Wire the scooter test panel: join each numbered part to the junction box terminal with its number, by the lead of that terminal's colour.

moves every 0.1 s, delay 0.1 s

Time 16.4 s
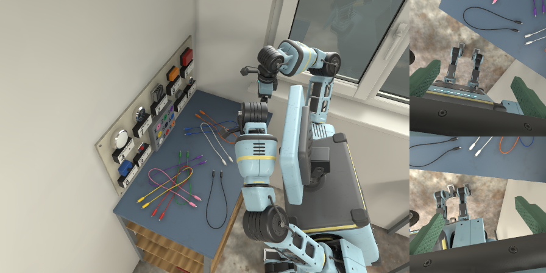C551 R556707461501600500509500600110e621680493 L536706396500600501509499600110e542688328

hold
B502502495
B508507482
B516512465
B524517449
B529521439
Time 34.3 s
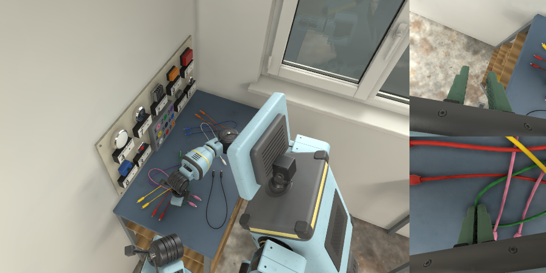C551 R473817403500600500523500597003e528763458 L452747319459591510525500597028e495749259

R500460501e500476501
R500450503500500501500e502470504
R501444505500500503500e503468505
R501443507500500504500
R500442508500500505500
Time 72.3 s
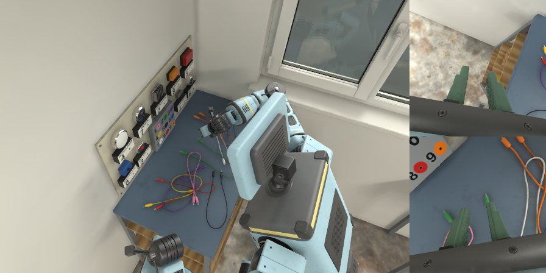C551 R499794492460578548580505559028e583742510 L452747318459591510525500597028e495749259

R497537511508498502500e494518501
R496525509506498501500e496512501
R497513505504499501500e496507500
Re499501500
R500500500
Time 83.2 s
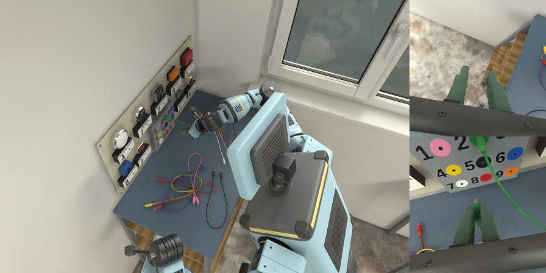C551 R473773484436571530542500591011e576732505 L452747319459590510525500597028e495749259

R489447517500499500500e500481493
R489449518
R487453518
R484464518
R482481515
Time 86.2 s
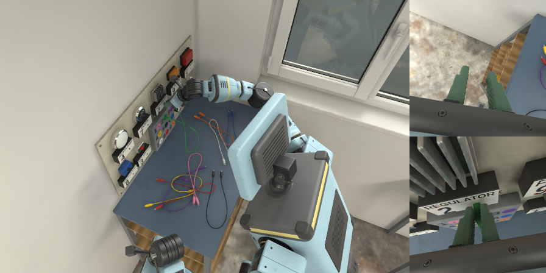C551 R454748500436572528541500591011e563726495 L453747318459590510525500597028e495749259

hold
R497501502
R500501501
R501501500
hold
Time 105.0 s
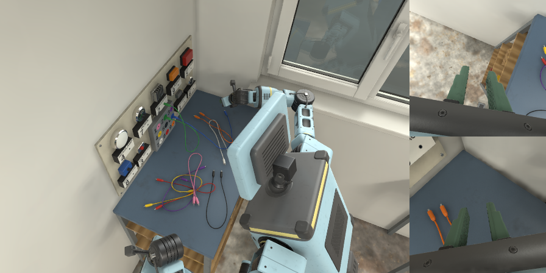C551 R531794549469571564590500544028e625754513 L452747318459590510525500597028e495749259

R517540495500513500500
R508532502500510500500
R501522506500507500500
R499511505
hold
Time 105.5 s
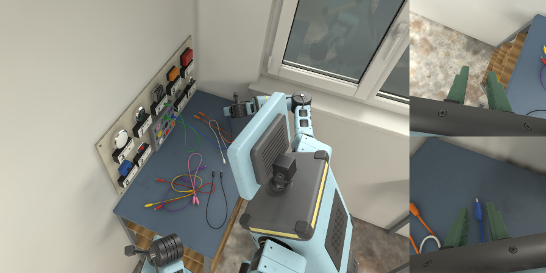C551 R535809550480571568596500529028e622756513 L452747319459591510525500597028e495749259

R500500500
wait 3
R501500500
hold
hold
R500500500
hold
hold
R497508505e494497502
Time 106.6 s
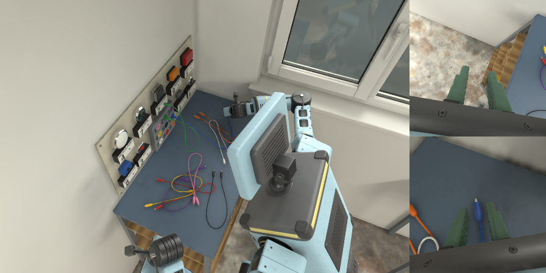C551 R535809550480571568596500529028e622756513 L452747318459591510525500597028e495749259

R494516510
R495518509
R498516504
R499510501
R500506500
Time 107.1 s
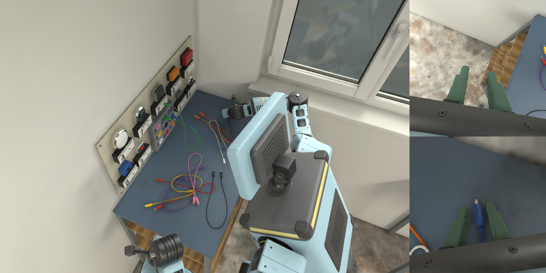C551 R533817553480571568596500529028e618756514 L452747318459591510525500597028e495749259

hold
hold
R500500500500500501472
hold
hold
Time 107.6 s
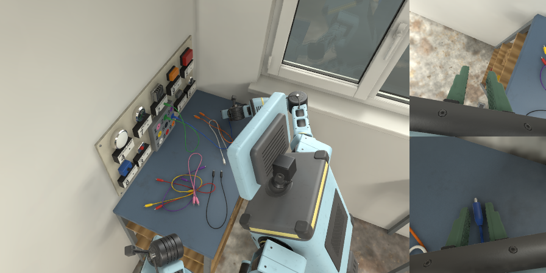C551 R533817553479570568596501529012e619756514 L452747318459590510525500597028e495749259

hold
hold
hold
R501488495500496499500
R500476491500491499500
R489464495500484500500
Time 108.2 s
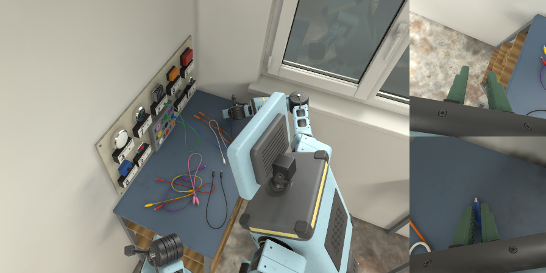C551 R533812551476571566594500535011e622756513 L452747319459591510525500597028e495749259

R476459505500478500500
R465460515500474500500
R459465523500474500500
R456470526501475500500e474487503 Le500500501
R455474527501475500500e465485503
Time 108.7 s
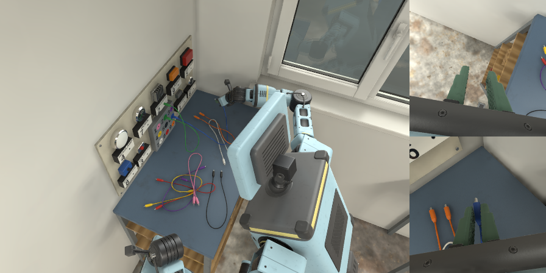C551 R515793559449571549569500572011e618752514 L452747318459590510525500597028e495749259

R456480527501477501500
R460488524501480501500
R467498518501485500500
R477506512501490500500
R488507506500495500500
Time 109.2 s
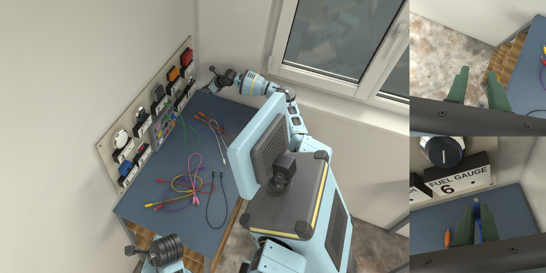C551 R495788570435570530542500591011e597750514 L452747319459591510525500597028e495749259

R496503502
hold
hold
R497504502500500499500
R494506504500499499500
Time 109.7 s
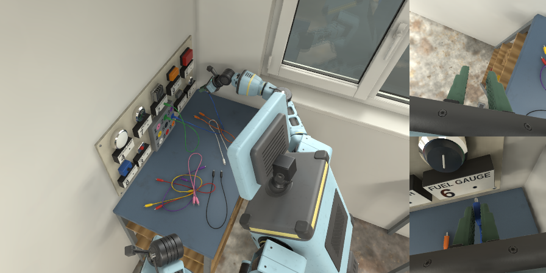C551 R494789571435570529541500591011e594750513 L452747318459590510525500597028e495749259

R492505504
R492502503
R492501503
R492500503
R493500504
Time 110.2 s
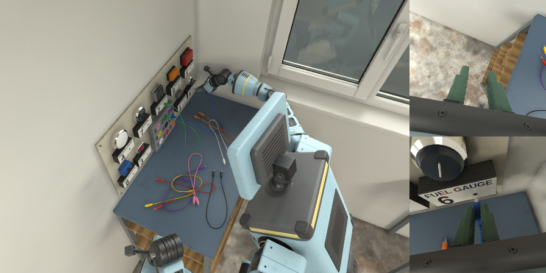C551 R490791573435571528540500592011e588751512 L452747318459591510525500597028e495749259

R493500504
R491500505
R488501505
R489502505501501500500
hold
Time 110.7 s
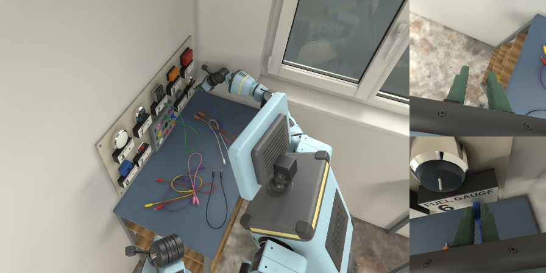C551 R487790574436572528540500592011e582752510 L453747318459590510525500597028e495749259

hold
hold
R498502501
R501502499
R502502499
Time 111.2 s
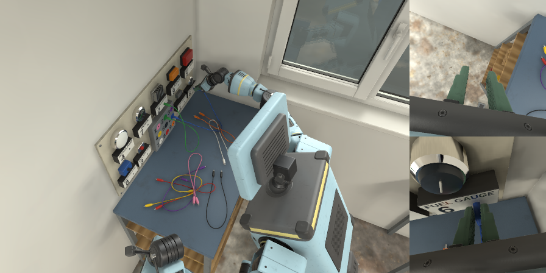C551 R487790574436571529541500591011e583752511 L452747318459591510525500597028e495749259

hold
hold
R500500500500500500500
hold
hold
hold
R500500500
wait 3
R500500500500500500513
hold
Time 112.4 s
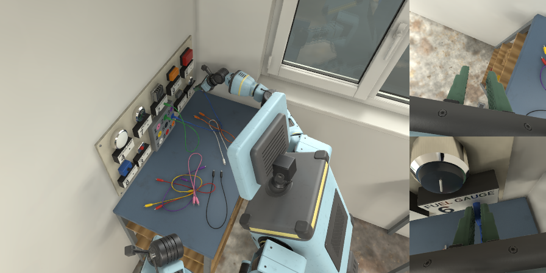C551 R487790574435571529541500591013e584752511 L452747318459591510525500597028e495749259

R500500500500500500508
R506494498
R515485494500501500500
R525476487500503500500
R532471478500504500500
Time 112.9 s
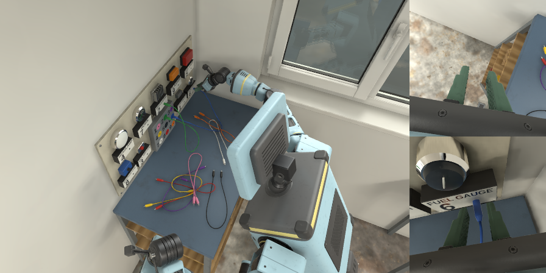C551 R491786572436570530542500591029e593749513 L452747319459591510525500597028e495749259

R528482467500504500500
R516506456499504500500
R503529451499504499500
R493542455499504499500e505506500
R487547462500504500500e492505501
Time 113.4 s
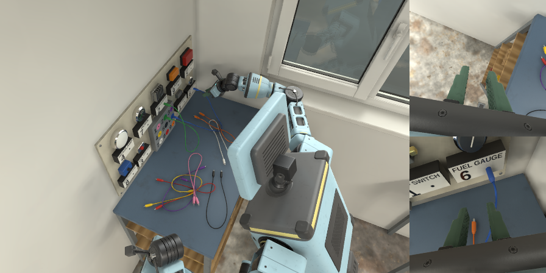C551 R500787552439571535549499587029e609750514 L452747318459591510525500597028e495749259

R485546470500504500500
R486539481499504500500
R488531493499504500500
R492519501
R497508501500501500500
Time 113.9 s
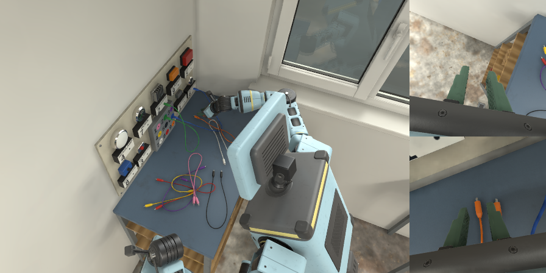C551 R493808541442571540556499583029e601754514 L452747319459591510525500597028e495749259

hold
hold
hold
R494508504
R489516506
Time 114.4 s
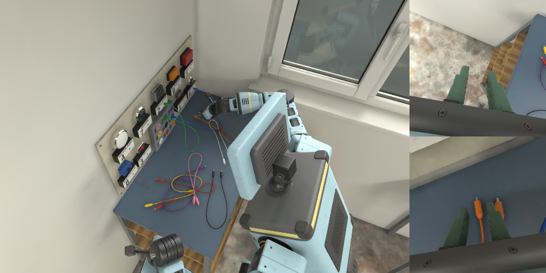C551 R492810542442571540556500583029e599754514 L453747318459590510525500597028e495749259

R490519504
R495516502
R499510500
R500505500
hold
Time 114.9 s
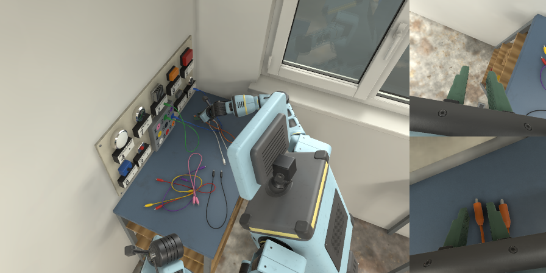C551 R489817543442571540556500583029e595757514 L452747318459591510525500597028e495749259

hold
R500500501500500500472
hold
R500501500
hold
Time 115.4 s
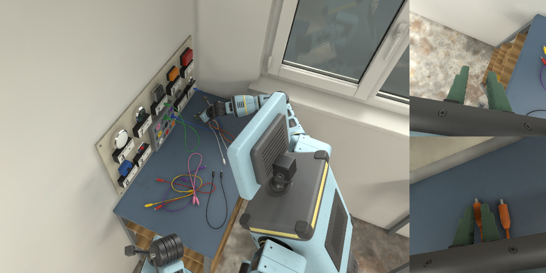C551 R489817543442571540556500583011e595757514 L452747318459590510525500597028e495749259

hold
hold
R506489496497499502500e511492501
R511476491494498504500e523489502
R514460485491497506500
R513455477487496508500
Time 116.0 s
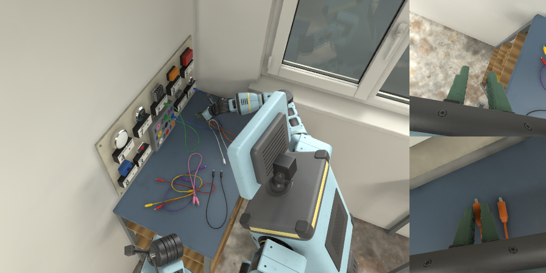C551 R493808539437570533554509584011e603754515 L452747319459591510525500597028e496748258

R499459465483495511500
R482471456480494512500
R467485453480494511500
R459498455482494510500e472499500
R457506462483495509500e467504498
